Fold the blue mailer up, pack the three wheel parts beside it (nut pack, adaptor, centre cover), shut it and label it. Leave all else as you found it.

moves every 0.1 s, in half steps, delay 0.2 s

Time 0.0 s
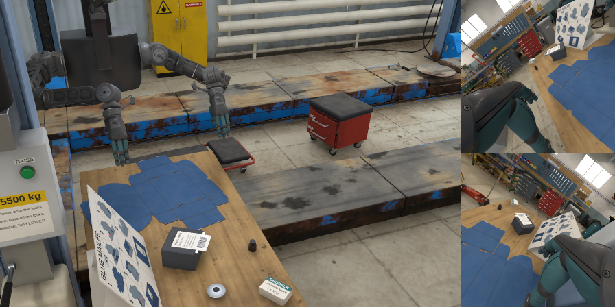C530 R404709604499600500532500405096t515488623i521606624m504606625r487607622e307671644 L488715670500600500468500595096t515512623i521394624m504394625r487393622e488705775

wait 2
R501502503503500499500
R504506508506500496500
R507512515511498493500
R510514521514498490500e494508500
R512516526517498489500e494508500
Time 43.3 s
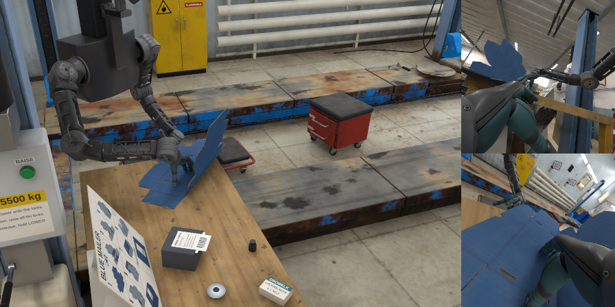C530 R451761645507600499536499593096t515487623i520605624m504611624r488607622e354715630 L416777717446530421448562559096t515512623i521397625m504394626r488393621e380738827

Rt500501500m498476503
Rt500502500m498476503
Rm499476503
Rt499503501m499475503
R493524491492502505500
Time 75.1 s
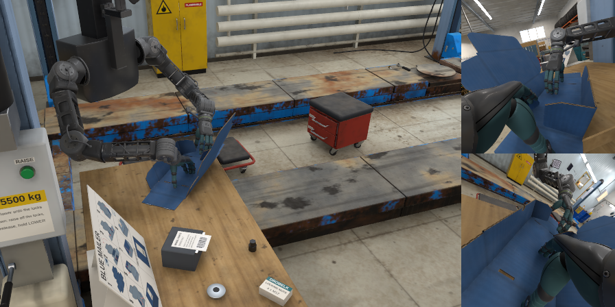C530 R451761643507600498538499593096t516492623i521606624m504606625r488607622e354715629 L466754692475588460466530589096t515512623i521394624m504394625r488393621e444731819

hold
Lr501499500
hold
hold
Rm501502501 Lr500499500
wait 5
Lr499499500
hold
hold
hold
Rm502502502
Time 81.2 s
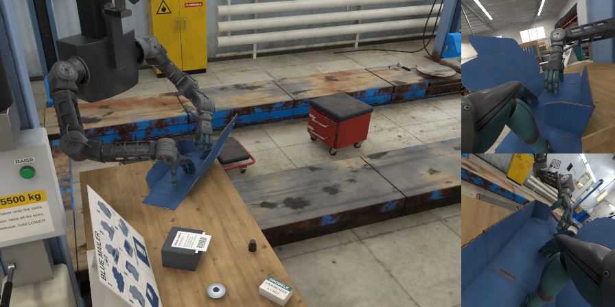C530 R451761643507600498538499593096t516492623i521606624m504607625r488607622e354715629 L466754697475588460466531589096t515512623i521395624m504394625r487392622e444728826

Rm501501501 L480464550
L491488520
hold
hold
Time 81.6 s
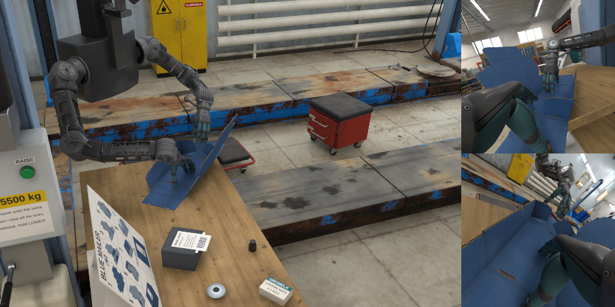C530 R451761643507600498538499593096t515491623i521606624m504606625r488607622e354715629 L462746709474589462469530590096t515512623i521395624m504394625r488393622e444721836

hold
hold
Rm502501501
Rt500500499
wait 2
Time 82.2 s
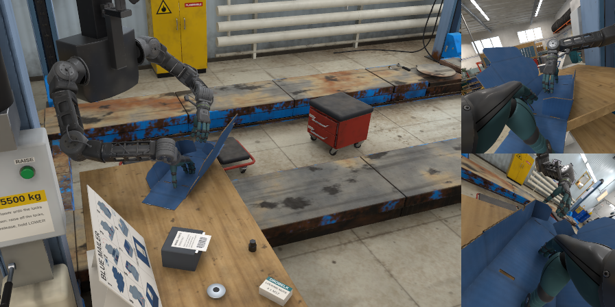C530 R451761643507600498538499593096t515492623i521606624m504607625r488607622e354715629 L462746709474588462469530590096t515512623i521395624m504394625r488393622e444721836

hold
Rm502500502
hold
hold
hold
Rt501501501
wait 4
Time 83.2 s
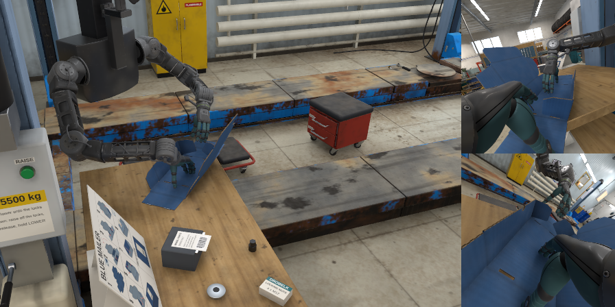C530 R451761643507600498538499593096t516492623i521606624m504607625r488607622e354715629 L462746709474588462469530590096t515512623i521395624m504394625r488393622e444721836

hold
hold
hold
hold
hold
hold
hold
Rm501500502
hold
Rt500501500
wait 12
Rm502500501
hold
R491526507 L497500503t500498501i500502501m500502500r500503500
R495508515t500501500 L497488497502502501500t500495501i500504501
R496486524 L495472485503504499500t500498500m500503500r500502500
R493462519496504505500t500497501 L495462479503506499500t500495501i500505501m500503500r500502500
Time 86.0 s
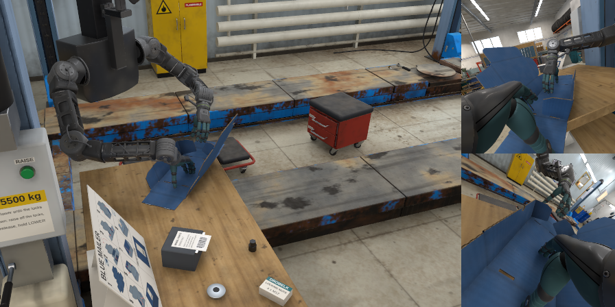C530 R451761644507600498538500593096t516492623i521606624m504606626r488607622e354715629 L462745708473589462470529591096t515511623i521396625m504395625r488395622e445721835

R487442500501512503500t499496500m499500499 L498460476504506499500m500504500r500503500
R460436475508524501500 L500460472504506499500t500495502m500501501r500504500
R429436455516536502500t500498500 L497462473503506499500t500499500m500503500r500502500
R416440450520540503500t500499500 L494476483t500497501i500502500m500502500r500502500
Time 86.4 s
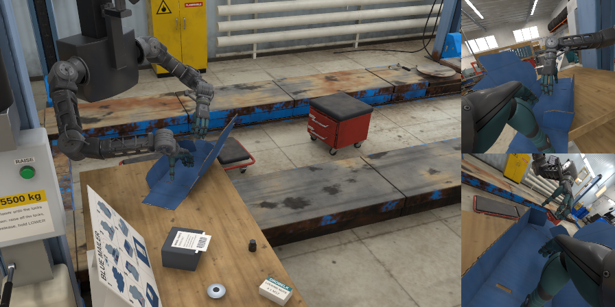C530 R447750644505600499547499589096t515489623i521606624m505606626r488607622e349713626 L462737704473590466474527593091t515506625i521401626m504399625r488398622e450722828

R420440456521540501500 L495492490500502500500t500502499i500501500m500502500r500502500
R422462469518536502500e394472482 L489498454503504499500t500498500i500501500m500501500r500504500
R418490481517530506500 L475500399504508499500t500489501i500505501m500504500r500505500
R413502483514526507500 L468498378504510499500t500497500i500503500m500505500
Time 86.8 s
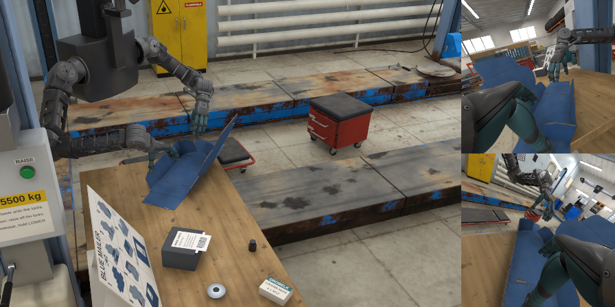C530 R429738636505599512570488570096t515488623i521606624m504606625r488607622e325708621 L460734698472591468477526594088t515505625i521402626m504401625r488401622e453723821

R412504485512526507500 L473498394507510498500t500498499m500505500r500504500
R408506490514526507500 L482500432507510498500t500501499i500500499m500504500r500503500
R405504491516526510500 L492506463507510498500i500502499
R427504495514526509500 L498538482509510499500t500496500i500501500m500502500
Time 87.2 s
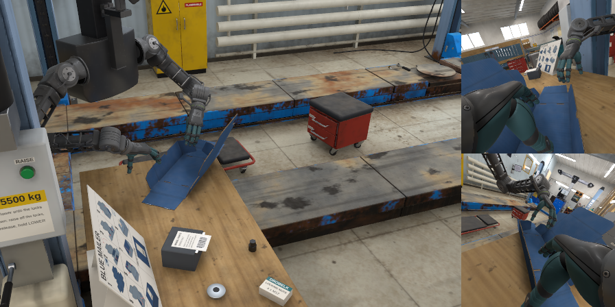C530 R410739633503598521584486553096t515488623i521606624m504606625r488607622e302698621 L455733676470592475484521596079t515500625i521406626m504406625r488406622e457726796

R461508501512524509500 L501578492511510498500t499499500i500501500
R486520508511524506500 L504594495517514495500i500501500
R496532511512524502500 L504590495524520494500
R498544510513526500500 L505572493521518495500t500501500
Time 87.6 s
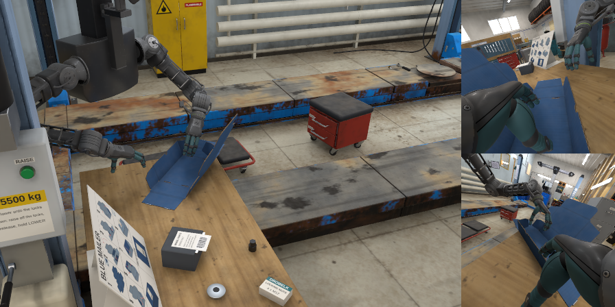C530 R399741633502595530593487535096t515488623i521606624m504606625r488607622e290682621 L454747674470594486494512599075t515498625i521408626m504408625r488407622e456726791

R502554507510526502500 L506554496514514497500
R507564509510524502500 L509538510510508497500
R512570509510524502500e504542508 L512524519
R508550507506518500500 L511524521
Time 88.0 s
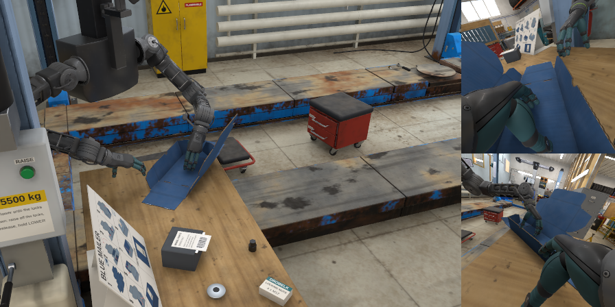C530 R400752635507593537598486515096t515488623i521606624m504606625r488607622e289684622 L456758673472596500505502600076t515498625i521408625m505407625r489407621e457725785

R502520505 Lm498503501
R499504502500500500500 Lr497505501
Lt500499500i500501500m497502501r497504501
Lt500494500i500504500m497503500
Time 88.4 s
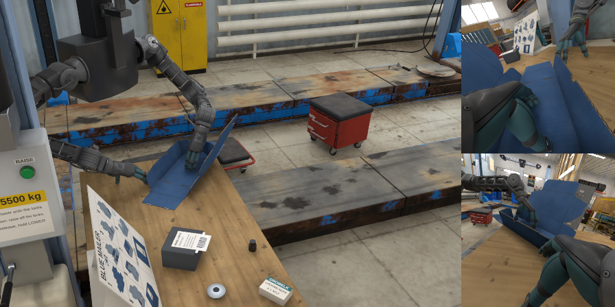C530 R401758636510592539599486507096t515488623i521606624m504606625r488607622e289687623 L456759674473596499506503600077t515498625i521408625m507404625r490404621e457726787

Lt500491500i500505500m498504500
hold
R501500503 Lt499495500i500500501m498505501
R501500504 Lt499499500i500498500
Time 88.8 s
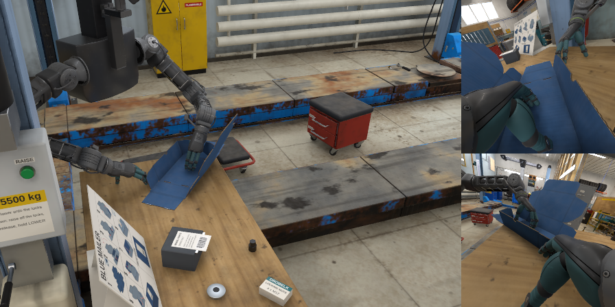C530 R401758636510592539599486507096t515488623i521606624m504606625r488607622e289687623 L457759674473596499506503600071t516494625i521413625m506405624r490403621e457726787

Lt499501500
Lt499502500i500498500
Li500498500
Lt499503500m498503501
R510496497502500501500
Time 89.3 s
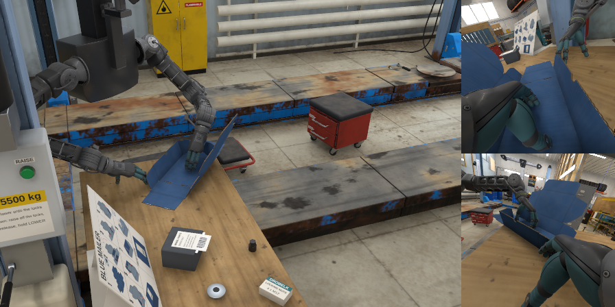C530 R401758636510592539599486507096t515488623i521606624m504606625r488607622e289687623 L457759674473596498506503600071t516494625i521410626m506405625r490404621e457726787

R529488485507502505500 Li500499500
R548480479512504509500
R559476485517506513500 Lt499502500
R561474497519506513500
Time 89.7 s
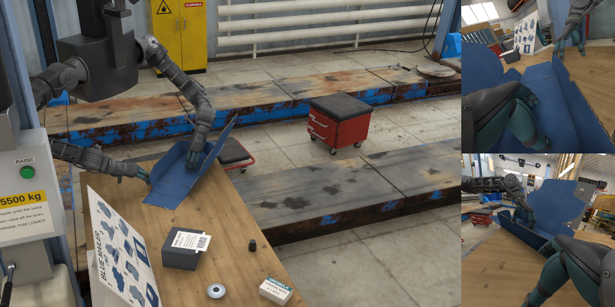C530 R406756633507590543599489505096t515488623i521606624m504606625r488607622e293694623 L457759674473596498506503600073t516495625i521409626m506405625r490404621e457726787

R562476512517502513500m499502500
R556480527512500513500
R548484543509498516500i501504499 L502522511
R538486554505498521500 Lt500499500i500501500
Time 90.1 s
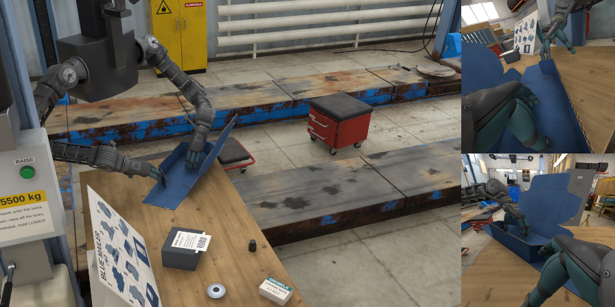C530 R419750635499584554600499502096t515488623i520602625m504607626r488607622e307705622 L457759674473596498506503600074t516496625i521409626m506406625r489405621e457726787

R524490562504500525500i501504499m500499500
R512494555502500524500i501502499
R503498533
Lt499500500
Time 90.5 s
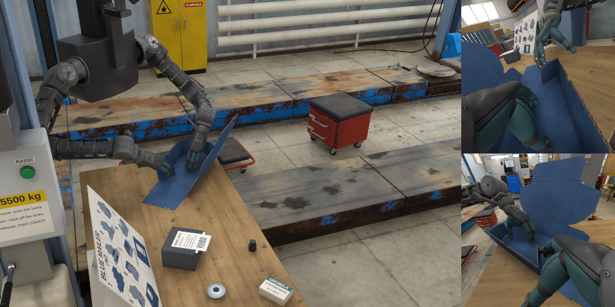C530 R424748646485581556599516503096t515488623i521606624m504606626r488607622e318708621 L457759674473596498506503600073t516496625i521409626m506406625r489404621e457726787

R497502503500500500500i501503499 Lt499501500
Li500499500
hold
R499500502i501502499
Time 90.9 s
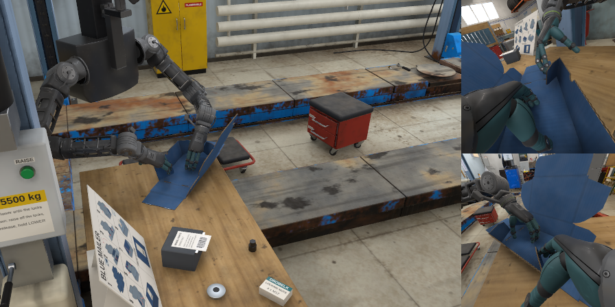C530 R424748647484581556598518503096t515488623i521606624m504606626r488607622e318708621 L457759674473596498506503600074t516496625i521409626m506406625r490404621e457726787

Lt499500500
Lt499499500i500501500
hold
hold
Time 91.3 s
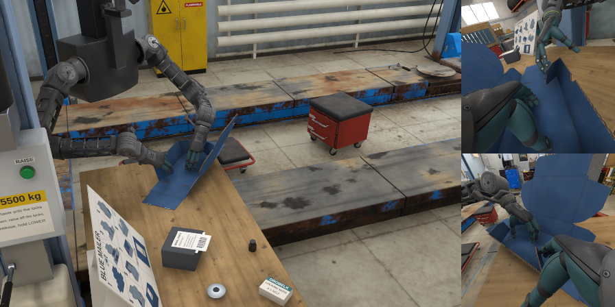C530 R424748647484581556598518503096t515488623i522605624m504606626r488607622e318708621 L457759674473596498506503600074t516496625i521409626m506406625r490404621e457726787

Ri500503499
Lt499500500
hold
Li500499500
Lt499501500
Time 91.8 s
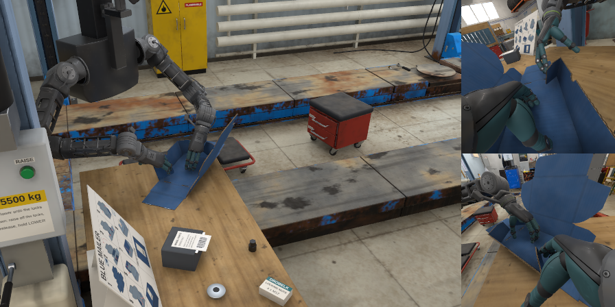C530 R424748647484581556598518503096t515488623i522607624m504606626r488607622e318708621 L457759674473596498506503600073t516496625i521410626m506406625r490404621e457726787

hold
Ri499499500 Lt499500500
Lt500499500i500501500
Lt500498500m498503501
Ri500499501
hold
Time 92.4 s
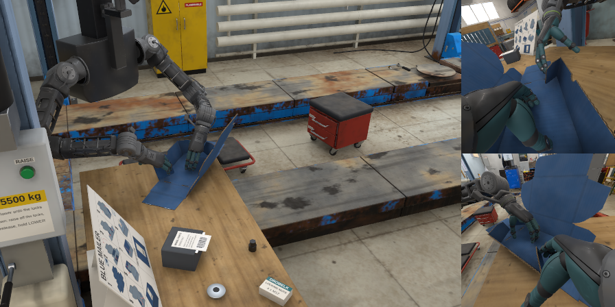C530 R424748647484581556598518503096t515488623i521607623m504606626r488607622e318708621 L457759674473596498506503600074t516496625i521409626m506406625r490404621e457726787

Ri500498501 Lt499500500
hold
Ri501498501 Lt499501500i500499500
hold
Ri501498501
Lt499500500
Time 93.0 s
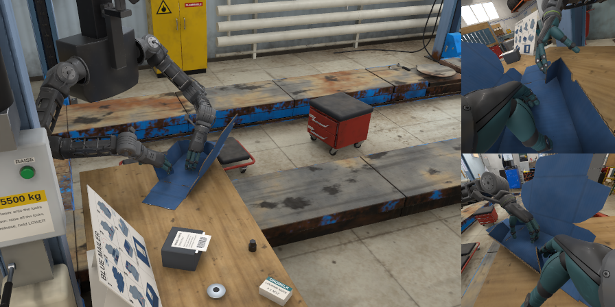C530 R424748647484581556598518503096t515488623i521606624m504606626r488607622e318708621 L457759674473596498506503600074t516496625i521409626m506406625r490405621e457726787

Lt500499500i500501500
Ri500499500
hold
Ri499499500
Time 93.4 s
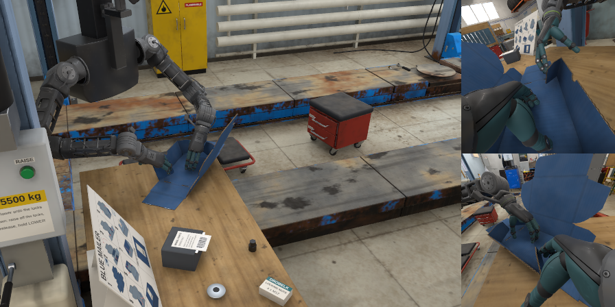C530 R424748647484581556598518503096t515488623i522605624m504606626r488607622e318708621 L457759674473596498506503600073t516496625i521409626m506406625r490405621e457726787

Ri499500500 Lt499500500
hold
Lt499501500i500499500
hold
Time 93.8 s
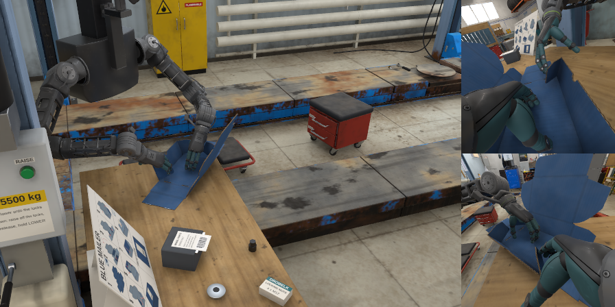C530 R424748647484581556598518503096t515488623i521605624m504606626r488607622e318708621 L457759674473596498506503600074t516496625i521409626m506406625r490405621e457726787

hold
Lt499500500
Ri501498500 Lt500499500i500501500
hold
Ri501497501
Ri500497501
Ri500496502
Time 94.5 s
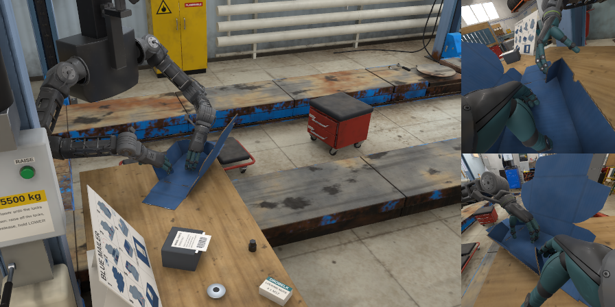C530 R424748647484581556598518503096t515488623i521604624m504606626r488607622e318708621 L457759674473596498506503600073t516496625i521410626m506406625r490405621e457726787

Ri499494502 Lt499500500
Lt499501500i500499500
hold
Ri500498500
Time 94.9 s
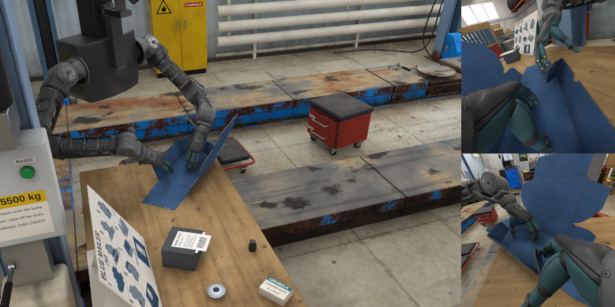C530 R424748647484581556598518503096t515488623i521599626m504606626r488607622e318708621 L457759674473596498506503600073t516496625i521410626m506406625r490405621e457726787

Ri500500499 Lt499500500
Lt500499500i500501500
Ri501500500 Lt500498500
Ri500498501
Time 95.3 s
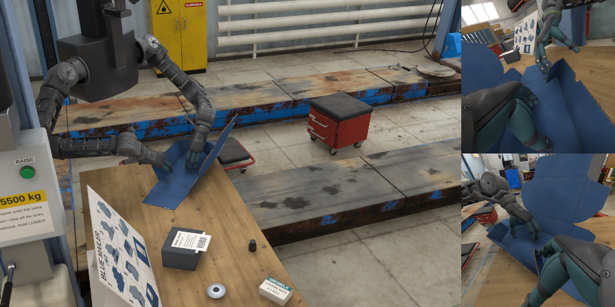C530 R424748647484581556598518503096t515488623i520599625m504606626r488607622e318708621 L457759674473596498506503600074t516496625i521409626m506406625r490405621e457726787

Ri500496502 Lt499499500
hold
Ri501499500 Lt499500500
Ri501501499 Lt499501500i500499500
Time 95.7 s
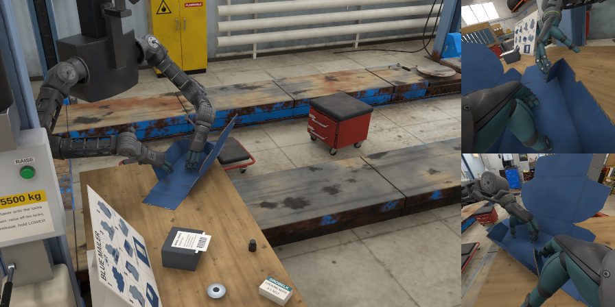C530 R424748647484581556598518503096t515488623i520597627m504606626r488607622e318708621 L457759674473596498506503600073t516496625i521410626m506406625r490405621e457726787

Ri501503499
Ri500507498
R499504504i500509497
Ri500510497 Lt500499500i500501500
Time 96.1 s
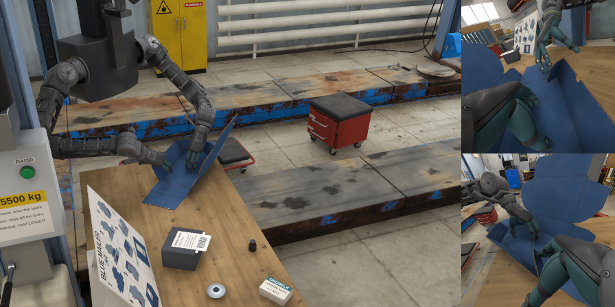C530 R424748647484581556598518503096t515488623i521596627m504606626r488607622e318708621 L457759674473596498506503600074t516496625i521409626m506406625r490405621e457726787

R499502504i501509497
Ri501509497
Ri501507497
Lt499500500
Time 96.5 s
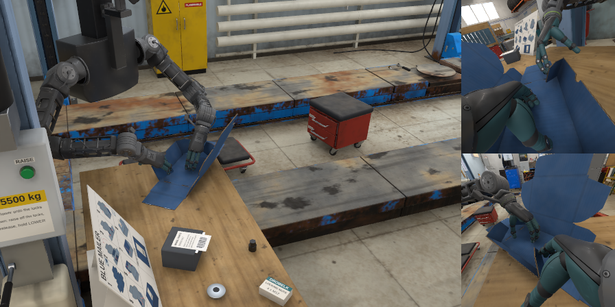C530 R424748647484581556598518503096t515488623i521605625m504606626r488607622e318708621 L457759674473596498506503600073t516496625i521410626m506406625r490405621e457726787

Lt499501500i500499500
hold
Ri500503499
Lt499500500
Lt500499500i500501500
hold
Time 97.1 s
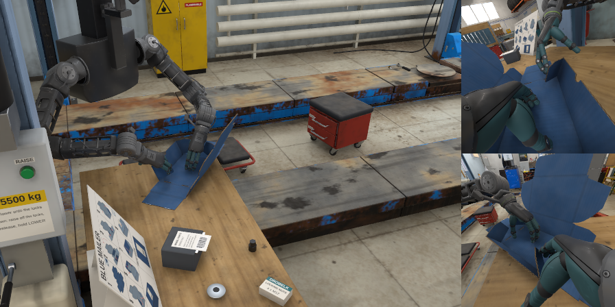C530 R424748647484581556598518503096t515488623i521607624m504606626r488607622e318708621 L457759674473596498506503600074t516496625i521409626m506406625r490405621e457726787

Ri500499500
hold
Ri500498501 Lt499500500
Ri500498501 Li500499500
